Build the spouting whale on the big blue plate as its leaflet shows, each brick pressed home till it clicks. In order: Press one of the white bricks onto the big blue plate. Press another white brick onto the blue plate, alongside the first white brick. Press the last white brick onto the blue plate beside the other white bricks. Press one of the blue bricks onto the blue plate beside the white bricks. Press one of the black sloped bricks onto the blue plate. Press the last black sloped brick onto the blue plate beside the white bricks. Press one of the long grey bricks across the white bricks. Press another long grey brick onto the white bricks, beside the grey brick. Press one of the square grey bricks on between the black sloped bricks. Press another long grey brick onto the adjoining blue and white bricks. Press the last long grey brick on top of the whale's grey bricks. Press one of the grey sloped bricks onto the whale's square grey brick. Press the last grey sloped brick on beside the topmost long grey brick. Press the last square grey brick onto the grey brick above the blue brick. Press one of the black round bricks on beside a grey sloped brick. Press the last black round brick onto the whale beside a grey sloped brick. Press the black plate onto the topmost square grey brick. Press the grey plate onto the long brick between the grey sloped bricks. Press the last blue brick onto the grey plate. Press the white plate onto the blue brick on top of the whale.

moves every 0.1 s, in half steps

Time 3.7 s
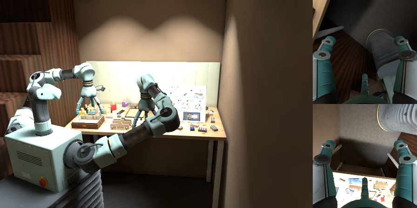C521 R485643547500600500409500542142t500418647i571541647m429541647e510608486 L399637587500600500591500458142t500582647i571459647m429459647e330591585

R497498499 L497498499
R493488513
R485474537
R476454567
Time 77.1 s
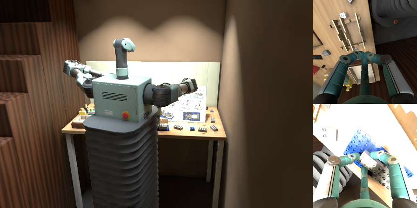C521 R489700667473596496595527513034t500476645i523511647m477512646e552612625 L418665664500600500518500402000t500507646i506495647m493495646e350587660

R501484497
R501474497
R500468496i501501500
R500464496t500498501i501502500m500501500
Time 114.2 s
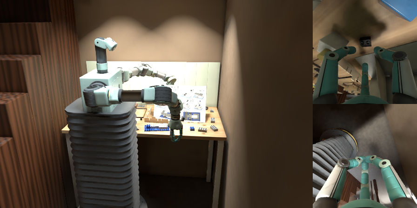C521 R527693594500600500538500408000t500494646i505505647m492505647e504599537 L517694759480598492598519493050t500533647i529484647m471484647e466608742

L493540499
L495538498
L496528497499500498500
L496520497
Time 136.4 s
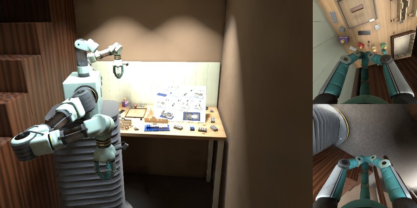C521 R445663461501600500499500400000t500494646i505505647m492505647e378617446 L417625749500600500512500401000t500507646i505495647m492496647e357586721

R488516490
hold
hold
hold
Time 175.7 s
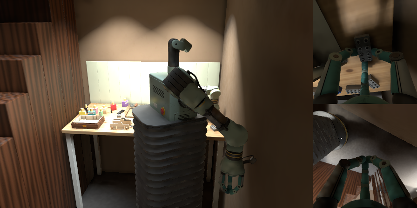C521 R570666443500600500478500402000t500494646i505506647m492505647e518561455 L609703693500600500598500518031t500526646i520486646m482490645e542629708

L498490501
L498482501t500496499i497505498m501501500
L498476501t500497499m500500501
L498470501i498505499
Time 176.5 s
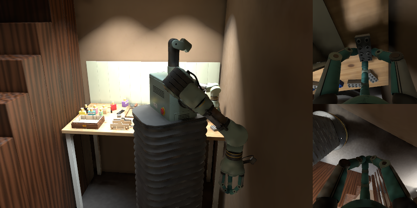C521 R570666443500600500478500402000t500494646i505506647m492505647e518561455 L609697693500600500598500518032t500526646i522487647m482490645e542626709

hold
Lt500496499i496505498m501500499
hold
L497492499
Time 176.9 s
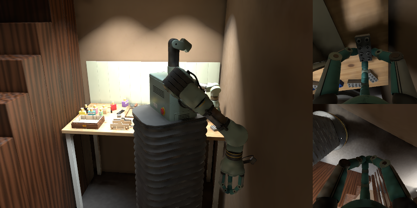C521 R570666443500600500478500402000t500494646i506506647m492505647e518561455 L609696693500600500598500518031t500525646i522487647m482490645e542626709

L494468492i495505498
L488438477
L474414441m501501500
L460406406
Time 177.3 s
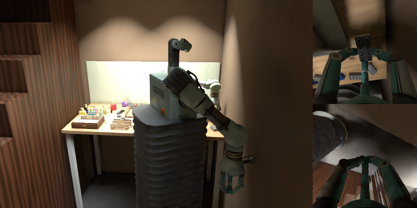C521 R570666443500600500478500402000t500494646i506506647m492505647e518561455 L608689690501600500598499518031t500525646i522487647m482490645e541622711

L447408376
L442410363t500495498i495506497m502501499
L441412360
L441414360
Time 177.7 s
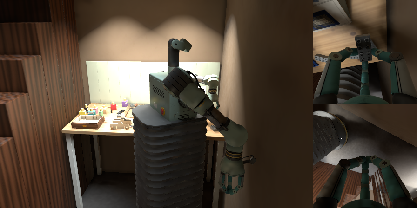C521 R570666443500600500478500402000t500494646i506506647m492505647e518561455 L599673666501600500598499518030t500525646i522487646m483491645e543616711

L445420368i495506498
L451434384
L462466414
L474496446
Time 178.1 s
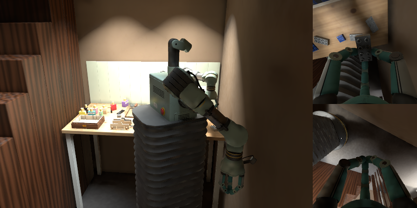C521 R570666443500600500478500402000t500494646i506506647m492505647e518561455 L591664648501600500598499518030t500525646i522487647m483490645e552612707

L484512474
L493510490
hold
Ri495497498
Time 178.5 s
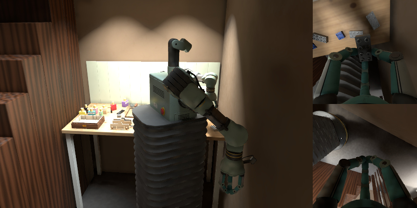C521 R570666443500600500478500402000t500494646i506506647m492505647e518561455 L590665646500600500598500518030t500525646i522487647m483490645e553614705

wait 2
Ri495497497 B496499500
B485495500
B469491501
B456487501
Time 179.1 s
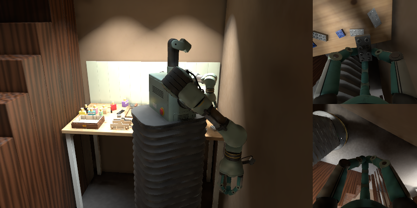C521 R567665440499600500478500402000t500494646i505506647m492505647e513561451 L587666643500600499598500518030t500525646i522487647m483490645e549614701

B449485501
B451485501
B461488501
B477493500
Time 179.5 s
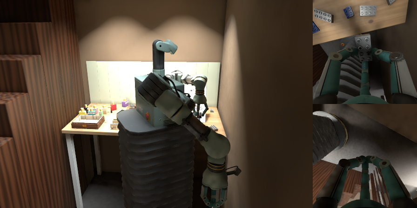C521 R549666424501600501478501402000t500494646i505506647m492505647e498561438 L568664628501600501598499518030t500525646i522487647m483490645e533614688

B492498502
B499504509
B500510521
B497515534
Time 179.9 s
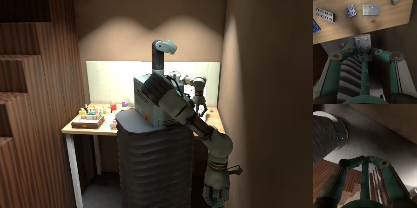C521 R553666428499600500481500402000t500494646i505506647m492505647e499560438 L567666631500600500598500521030t500525646i522487647m483490645e527614689

B494520545
B491524555
B490528563
B489530571
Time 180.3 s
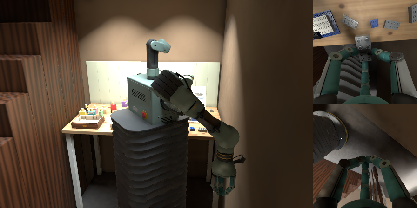C521 R563666444500600501495501400000t500494646i505506647m492505647e509560447 L547665647501600500594499535030t500525646i522487647m483490645e500614700

B489533577
B488534581
B488535583
B488535583
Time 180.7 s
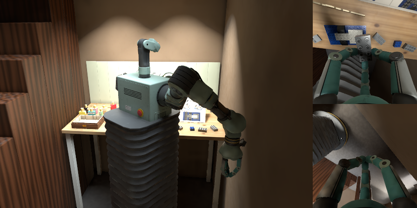C521 R577666473499600500518500402000t500494646i505506647m492505647e524560463 L516666668500600500583500555030t500525646i522487647m483490645e458614707

B488535581
B488533577
B489530571
B491527564
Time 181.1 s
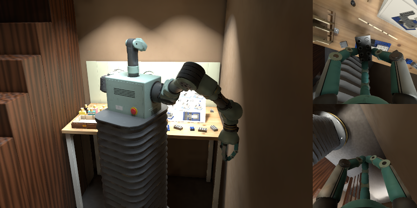C521 R582665503500600500539500408000t500494646i505506647m492505647e534561482 L479665679501600500569500572030t500525646i522487647m483490645e415614705

B493524555
B494520546
B495515534
B497509522
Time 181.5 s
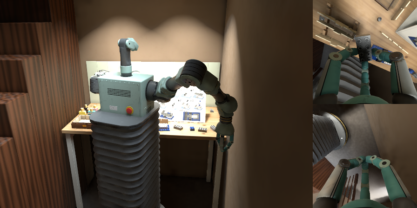C521 R583665522500600500552500414000t500494646i505506647m492505647e537561495 L457665683501600500558500581030t500525646i522487647m483490645e389614699

B499504510
hold
hold
hold
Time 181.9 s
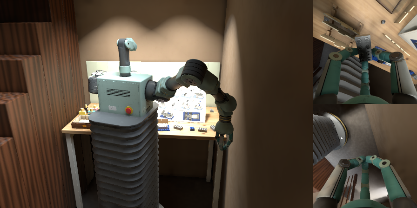C521 R583666524500600500553500415000t500494646i505506647m492505647e538561496 L454665682501600500557500582030t500525646i522487647m483490645e386614698

hold
hold
L506478495
L528464488500502500500
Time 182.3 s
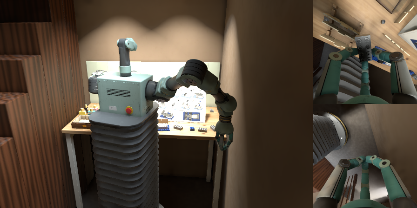C521 R583666524500600500553500415000t500494646i505506647m492505647e538561496 L455665682500600500557500582030t500525646i522487647m483490645e387614698

L567478477500512500500
L600508466500522500500
Rt500504499 L625540458500534500500
L634554455500542500500
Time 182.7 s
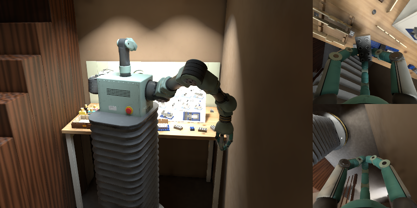C521 R583666524500600500553500415000t500494646i505506647m492505647e538561496 L468664678500600500565500576030t500525646i522487647m483490645e402613700

L636560454500548500500
Rt500503498 L636562454500550500500
L635562452500550500500
L633562453501546497500e635538457
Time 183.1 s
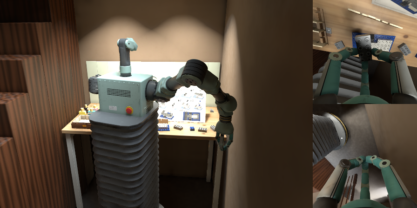C521 R583666524500600500553500415000t500495646i505507647m492506647e538560496 L491675671499600500583501556030t500525646i522487647m483490645e426617697

L620558458501538497500
L601552465501530497500
L569548476
L538542487
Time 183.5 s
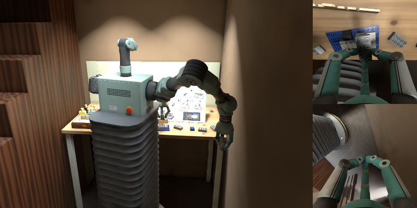C521 R583666524500600500553500415000t500495646i505506647m492506647e537560496 L509684665499600500592501539030t500525646i522487647m483490645e444623690

L515532494
L504520498
hold
hold
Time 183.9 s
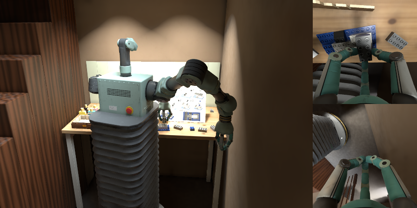C521 R583666524500600500553500415000t500495646i505506647m492506647e537560496 L511689664500600500592500538030t500525646i522487647m483490645e445626688

hold
L496496497500502500500
hold
hold
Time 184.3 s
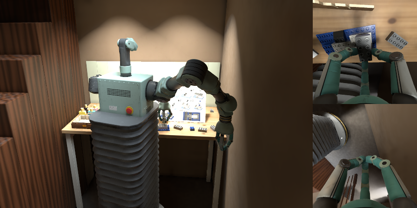C521 R583666524500600500553500415000t500495646i505506647m492506647e537560496 L511689664500600500593500538030t500525646i522487647m483490645e445626689

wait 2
L501498497500498500500
L504500495
L508502494500496500500
L509506491
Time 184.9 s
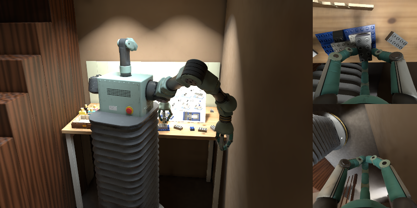C521 R583666524500600500553500415000t500495646i505506647m492506647e537560496 L512689664500600500592500539030t500525646i522487647m483490645e446626688

L505512493
L502518495
L499520498
L497520499
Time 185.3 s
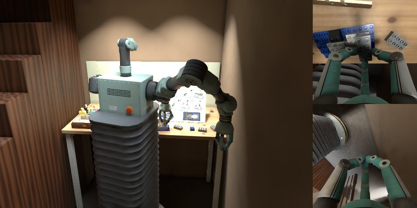C521 R583666524500600500553500415000t500495646i505506647m492506647e537560496 L513692663500600500592500539030t500525646i522487647m483490645e447628687

L497518499
L497514499
L497510499
L497508499
